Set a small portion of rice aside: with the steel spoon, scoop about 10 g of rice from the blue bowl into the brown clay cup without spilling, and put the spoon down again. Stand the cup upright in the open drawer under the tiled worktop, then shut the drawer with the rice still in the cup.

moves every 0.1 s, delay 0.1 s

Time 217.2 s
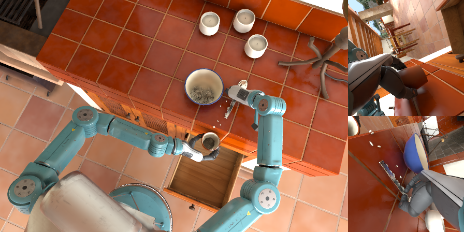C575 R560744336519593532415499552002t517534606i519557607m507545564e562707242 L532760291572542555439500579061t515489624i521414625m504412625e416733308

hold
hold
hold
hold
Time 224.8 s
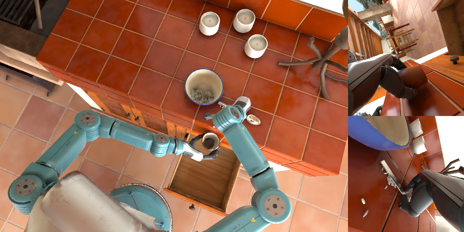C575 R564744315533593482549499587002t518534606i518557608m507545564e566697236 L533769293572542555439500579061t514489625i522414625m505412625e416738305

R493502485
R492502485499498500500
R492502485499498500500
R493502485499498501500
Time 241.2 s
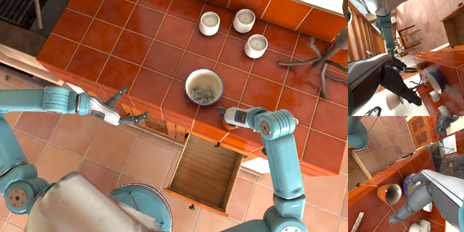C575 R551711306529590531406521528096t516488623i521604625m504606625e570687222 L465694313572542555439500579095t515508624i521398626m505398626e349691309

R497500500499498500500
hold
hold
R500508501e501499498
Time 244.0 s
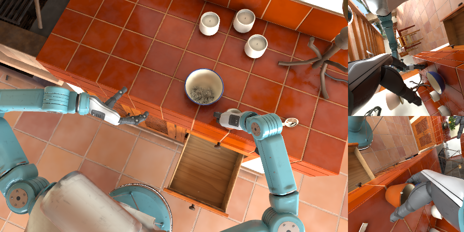C575 R551730308528591531406521525083t515492624i521590626m504590625e571694222 L466693313572542555439500579095t515508624i521398626m505398626e349690309

Ri500497500m500495500
Ri500497500m500495500
Ri500497500m500495500
Ri500497500m500500499
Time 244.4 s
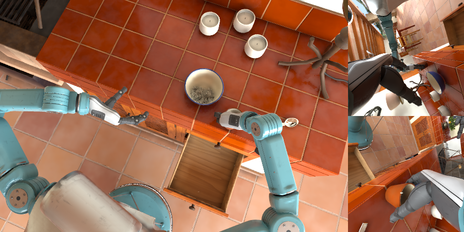C575 R550730308528591531406521525079t515491624i521587626m504584626e571694222 L466693313572542555439500579095t515508624i521398626m505398626e349690309

Ri500496500m500501500
Ri500496500
Rt500501500i500501499
Rt500507502i500498500m500498500
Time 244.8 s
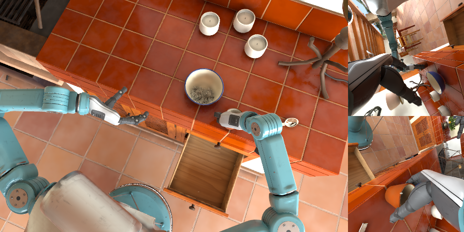C575 R550730308528591531406521525079t515491624i521584626m504585625e571694222 L466693313572542555439500579095t515508624i521398626m505398626e349690309

Rt500514503i500494500m500495499
Rt500518503i500489500m500493499
hold
hold
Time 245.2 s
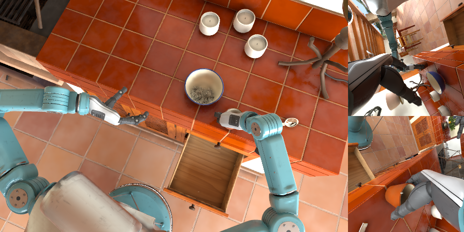C575 R551730308528591531406521525072t515497625i521584626m504584625e571694222 L466693313572542555439500579095t515508624i521398626m505398626e349690309

Rt501512502i499489499
Rm500493499
R500500500
R500495500
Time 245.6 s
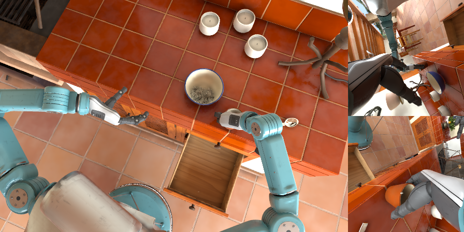C575 R551730308528591531406521525072t515496625i521584625m504583625e571694222 L466693313572542555439500579095t515508624i521398626m505398626e349690309

R500489500
R499482498
R497478493
R491481483500497500500
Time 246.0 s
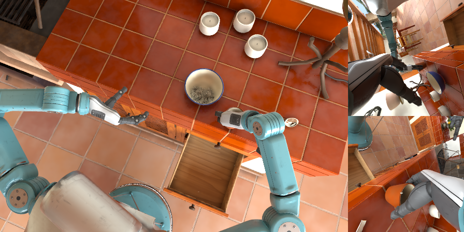C575 R550725307528591531406521525072t516496625i521584625m504583625e571693222 L466693313572542555439500579095t515508624i521398626m505398626e349690309

R485489472500495500500t499513502i500490499m501494499e505494481
R480496463500493500500
R476501458500491500500
R476506458500490500500
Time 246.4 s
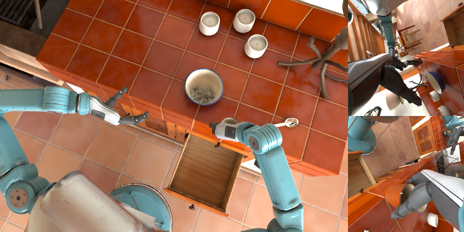C575 R543721294526590534404521517072t515497625i521584625m504584625e573691214 L466693313572542555439500579095t515508624i521398626m505398626e349690309

R478510461499490501500
R482517468499492501500
R486524476499493500500
R490532484499494500500
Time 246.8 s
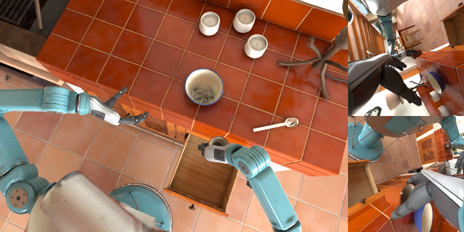C575 R534727280522590537402521505072t515497625i521584625m504584625e575694203 L466693313572542555439500579095t515508624i521398626m505398626e349690309

R494539490500496501500e501510487
R498545497500497501500e501510491
R500549502500497500500e500512500
R501552504e500513503
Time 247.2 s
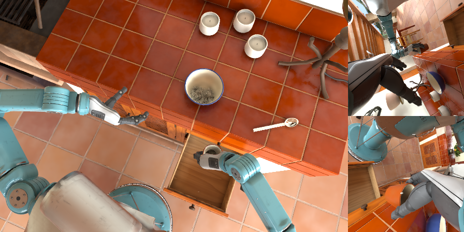C575 R532747277519591538402521498072t515497625i521584625m504584625e575700198 L466693313572542555439500579095t515508624i521398626m505398626e349690309

R501552504500498500500
R502551504500498500500
R502551505500498500500t501512501m500494499
R501551504500498500500
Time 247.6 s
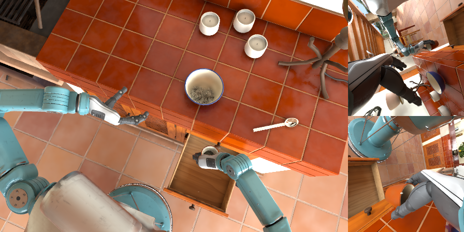C575 R532770279518591538402521496071t515497625i521584625m504584625e575707201 L466693313572542555439500579095t515508624i521398626m505398626e349690309

R501551504500498500500
R501550504501498500500e497515513
R501548504501498500500
R502541503
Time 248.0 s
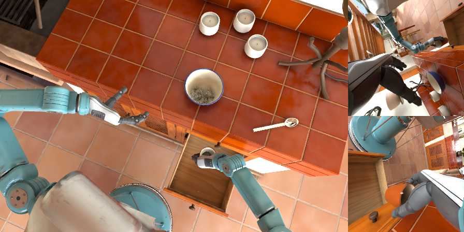C575 R533789280517591539402521493069t515499625i521583625m504583625e574712205 L466693313572542555439500579095t515508624i521398626m505398626e349690309

R501534502500499499500
R501524502500499499500
R500516502500499500500
R500507501
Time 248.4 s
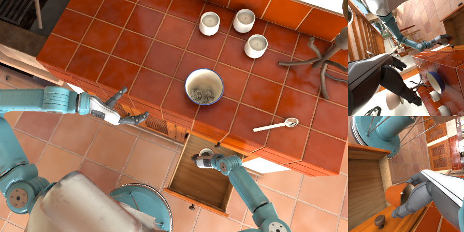C575 R533803282516591539403521491069t515499625i521583625m504583625e572719211 L466693313572542555439500579095t515508624i521398626m505398626e349690309

R500502500
hold
hold
hold
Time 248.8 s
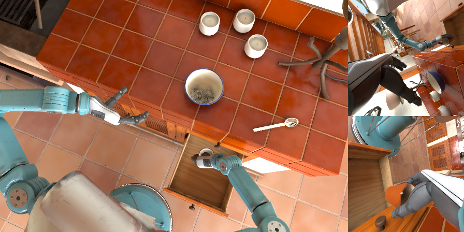C575 R533804282516591539403521491069t515499625i521583625m504583625e572720211 L466693313572542555439500579095t515508624i521398626m505398626e349690309

R500504500e500509498 L500505501e503513504
R500511500e500523495 L500512502e507530510
R500520499499500500500e501534493 L501520502e510542514
R500525500e501538494 L501525502499500500500e510545514
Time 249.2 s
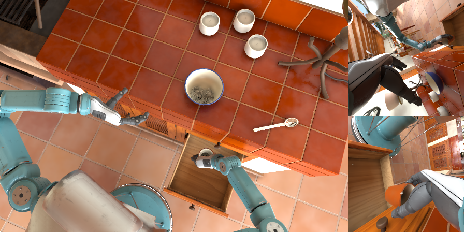C575 R533809282516591539403521491069t515499625i521583625m504583625e572728209 L466699314572543555439500579095t515508624i521398626m505398626e351701312

R500529500e500539495 L501529501e510546513
R500526500500500500500e500534496 L500527501e509541512
R500523500e501530497 L500524500e508536511
R500520500e502526498 L500520499e508531511
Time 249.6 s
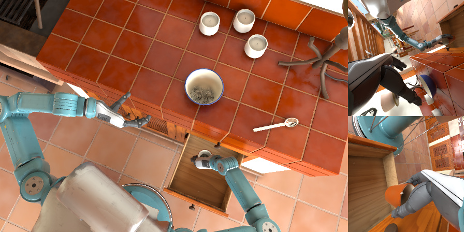C575 R533820282516591538403521491069t515499625i521583625m504583625e572743208 L466710314572543555439501579095t515508624i521398626m505398626e355719317

R499520500e502526498 L500520499e508530511
R500519500e502526498 L500520499e509531511
R500518500e502526497 L499519499e510531512
R500514500e503524496 L499514498501500500500e512528513
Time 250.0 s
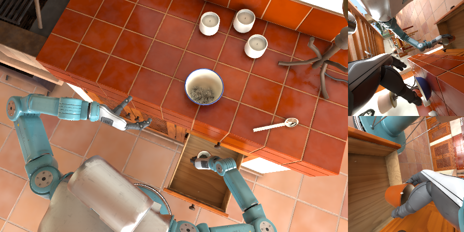C575 R533829282516591538403521491069t515499625i521583625m504583625e573755207 L466719314572543555439501579095t515508624i521398626m505398626e359733322

R500507500501500500500e501518495 Le511519510
Re499508496 L500500498
R500498500
hold
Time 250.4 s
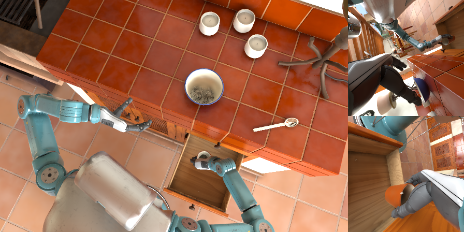C575 R533830282516590539403521491069t515499625i521583625m504583625e573759205 L465720313572542555439500579095t515508624i521398626m505398626e362737324

hold
R500502500
R499507499
R499516497
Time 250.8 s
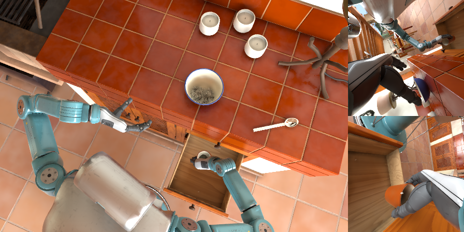C575 R533831282516591539403521491069t515499625i521583625m504583625e573760205 L466720313572542555439500579095t515508624i521398626m505398626e362737324

R498526496
R498533495
R498536495
R498537495
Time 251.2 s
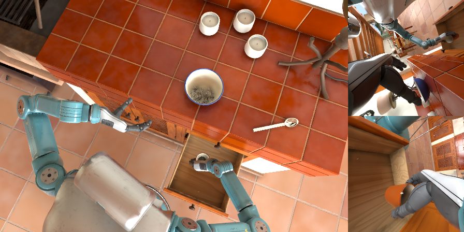C575 R533843280516591539403521491069t515499625i521583625m504583625e571764206 L466720313572542555439500579095t515508624i521398626m505398626e362737324

R498538494
R498537495t500508501i499490499
R498534495
R498531496
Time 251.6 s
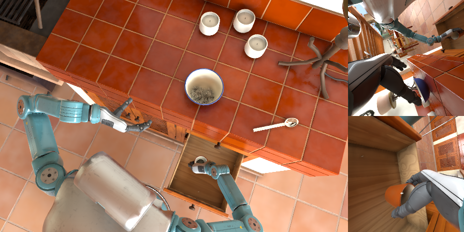C575 R532859278516591539403521491069t515499625i521583625m504583625e566771207 L466720313572542555439500579095t515508624i521398626m505398626e362737324

R499523497
R499516498
R499512499
R500510499
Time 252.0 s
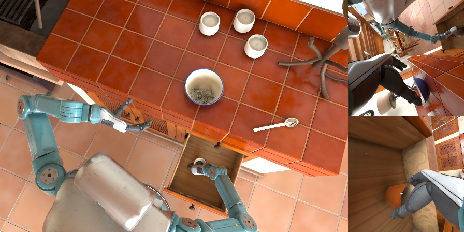C575 R531869277516591539403521491069t515498625i521583625m504583625e562777209 L466720313572542555439500579095t515508624i521398626m505398626e362737324

R500510500
R500510500
R500510500
R500509500
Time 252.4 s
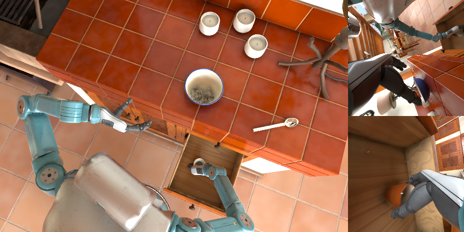C575 R531873277516591539403521491069t515498625i521583625m504583625e561779209 L466720313572542555439500579095t515508624i521398626m505398626e362737324

R500505500
hold
Rt500511502i500492500m500497500
hold
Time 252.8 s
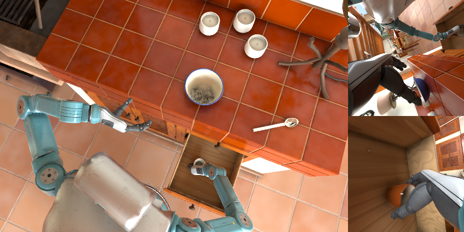C575 R531874277516591539403521491070t515497625i521582625m504582625e560780210 L466720313572542555439500579095t515508624i521398626m505398626e362737324

Rt500508502i500494500m500498500
Rt500503501i500498500m500499500
Rt500501500i500500499m500500499
Rt500501500i500501500m500501500
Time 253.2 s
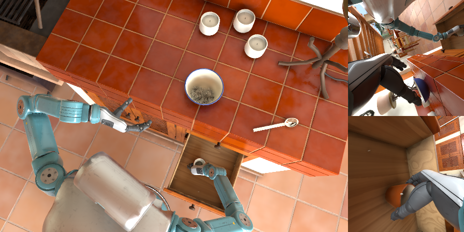C575 R531874277516591539403521491074t514494624i521583625m504582625e560780210 L465720313572542555439500579095t515508624i521398626m505398626e362737324

Rt501500500i500502500m500502500
Rt501499500i500502500m500503500
Rt501496499i500507500m500508500
Rt500494498i500517500m500518500
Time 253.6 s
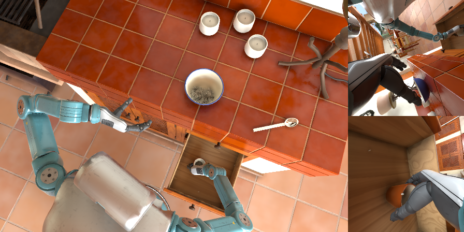C575 R531875277516591539403521491079t515492624i521586625m504586625e559780210 L466720313572542555439500579095t515508624i521398626m505398626e362737324

Rt500494498i500517500m500517500
Rt500497499
Rt500499500
hold
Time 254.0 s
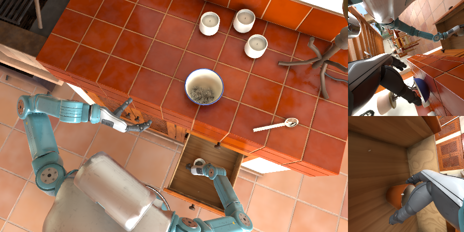C575 R531875277516591539403521491096t515487622i521603625m504603625e559780210 L466720313572542555439500579095t515508624i521398626m505398626e362737324

hold
Rt500502501
Rt500503501
hold
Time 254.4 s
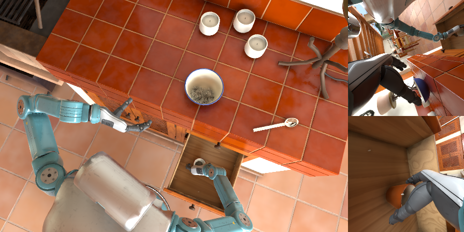C575 R531875277516591539403521491096t515489623i521603625m504603625e559780210 L466720313572542555439500579095t515508624i521398626m505398626e362737324

hold
hold
hold
hold
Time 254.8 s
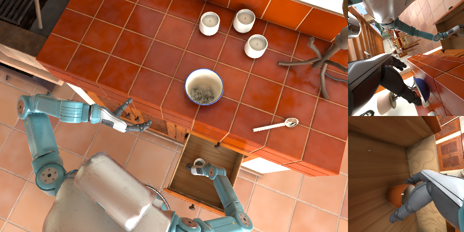C575 R531875277516591539403521491096t515490624i521603625m504603625e559780210 L466720313572542555439500579095t515508624i521398626m505398626e362737324

hold
hold
hold
hold
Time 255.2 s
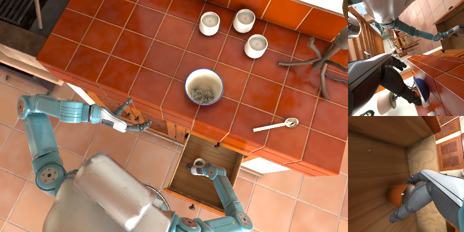C575 R531875277516591539403521491096t515490624i521603625m504603625e559780210 L466720313572542555439500579095t515508624i521398626m505398626e362737324

R500499500
R500493499
R499484498
R499476498
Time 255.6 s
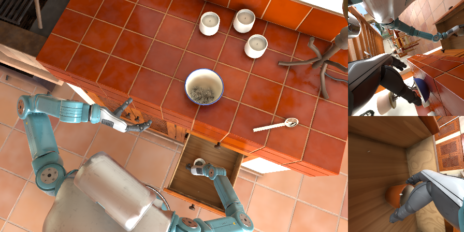C575 R531871277516591539403521491096t515490624i521603625m504603625e561778209 L466720313572542555439500579095t515508624i521398626m505398626e362737324

R499472497
R499470496
R498471496
R498482498e504495492
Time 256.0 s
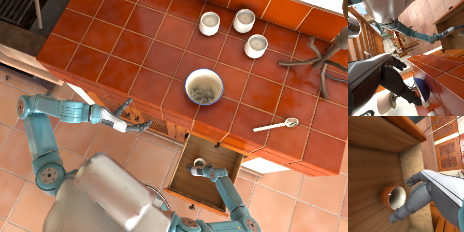C575 R530859275516591539403521491096t515490624i521603625m504603625e566772205 L466720313572542555439500579095t515508624i521398626m505398626e362737324

R499494500e494508490
Re488515488
Re485517487
Re483518488
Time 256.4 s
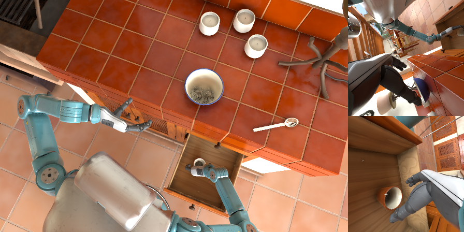C575 R530857275516591539403521491096t515490624i521603625m504603625e562776200 L466720313572542555439500579095t515508624i521398626m505398626e362737325

Re481519488
Re479519489
R500500500e477519490
Re475519492
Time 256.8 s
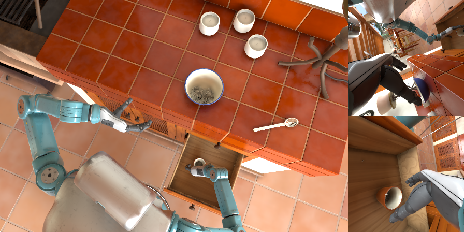C575 R530857275516591539403521491096t515490624i521603625m504603625e556782196 L466720313572542555439500579095t515508624i521398626m505398626e362737325

Re472520493
Re470520495
Re469519497
R499496499t500506501i500495501m500496501e472516498
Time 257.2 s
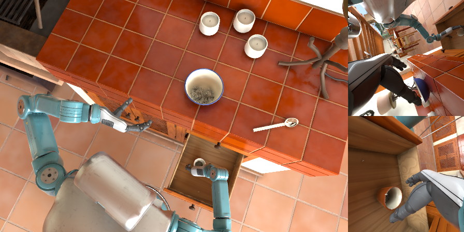C575 R530857275516591539403521491096t515490624i521603625m504603625e541793193 L466720313572542555439500579095t515508624i521398626m505398626e362737324

R498479495t500508501i500493501m500494501e486506492
R497464489i500494500m500495500e501495485
R496461481500502500500t500505500i500497500m500496500e506489477
R497467474502504501500t500504500i500497500m500496500e504486468
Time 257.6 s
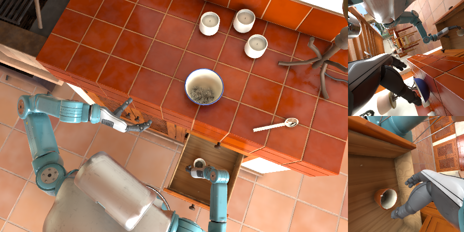C575 R529847272516590539403521492084t515498625i521596626m504598625e538793190 L466720313572542555439500579095t515508624i521398626m505398626e362737325

R499479464504506503500i500496500m500495500e496481455
R501490455505508504500t500504500e487476445
R501496449505510504500t500504500i500497500m500495500e478471441
R502500447506510504500i500496500m500495500e471467443
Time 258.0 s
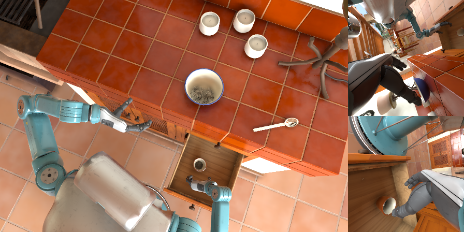C575 R529839252517589543401516505074t516503625i521592626m504592625e533782165 L466720313572542555439500579095t515508624i521398626m505398626e362737324

R503501447506510505500t500504500m500495500e466465449
R503500447506511505500t500504500i500496500m500495500e462464456
R503500447506511504500i500496500m500495500e461464464
R503501446505511503500t500504500i500496500m500495500e461466472
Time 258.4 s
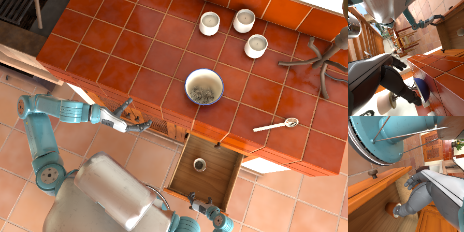C575 R530839232518586548402509520066t516507625i521588626m504587625e521771150 L466720313572542555439500579095t515508624i521398626m505398626e362737324

R503502447505510503500t500504500i500496500m500495500e460472480
R502504451505510503500i500496500m500495500e465479487
R501510461505508503500t500504500i500496500m500495500
R501519473503505502500t500504500i500495500m500495500
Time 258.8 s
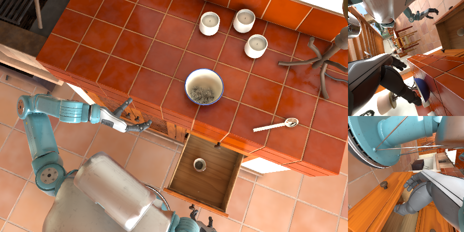C575 R531840211521583551406503535056t516510625i521583626m504581626e504758140 L465720313572542555439500579095t515508624i521398626m505398626e362737324

R501527485501503501500t500504500i500495500m500495500
R501533493t500504500i500495500m500495500
R500537497500500500500t500504500i500495500m500494500
R500539499t500504500i500494500m500495500
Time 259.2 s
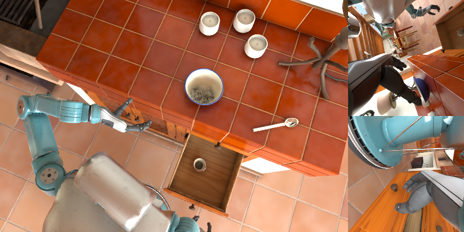C575 R531854205522582553408500538044t516516625i521576626m504573626e501766144 L466720313572542555439500579095t515508624i521398626m505398626e362737324

R500538500t500504500i500494500m500494500
R501535501t500505500i500494500m500494500e494531522
R500528500t500505500i500494500m500494500e472539534
R499518501498501501500t500505500i500494500m500494500e478528526
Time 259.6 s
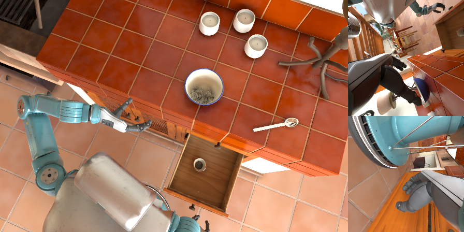C575 R531868205522582553407500538033t516520625i521570626m504567626e501775150 L466720313572543555439500579095t515508624i521398626m505398626e362737324

R498508501t500505500i500494500m500494500
R501502500t499505500i500494500m500494500
Rt499506500i500494500m500494500
Rt500506500i500494500m500494500
